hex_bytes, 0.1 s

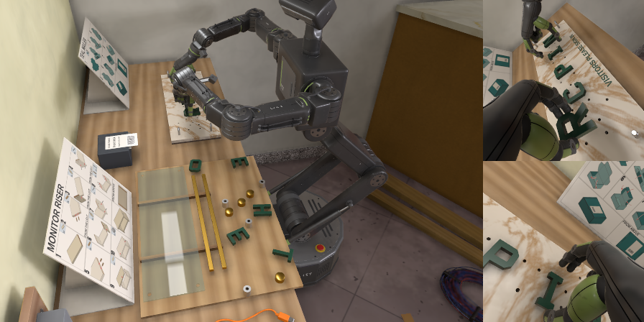R -247 923 1628, 2 100 -1, -98 1 -21, 67, tips 15 6 125, 24 87 125, 6 88 125, -10 41 64, -21 38 58. L -192 880 1340, 1 100 -1, 23 -1 -97, 35, tips 15 -21 124, 24 -71 125, 7 -72 125, -10 -43 56, -22 -42 51. Base. Camera 984, 1 65 76, 100 -1 0

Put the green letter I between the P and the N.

8008008008008008004EB8008008008008008008008008008017F68167F880B80F800800800800800800C84800800800800800800800800800800800800800800800800800800
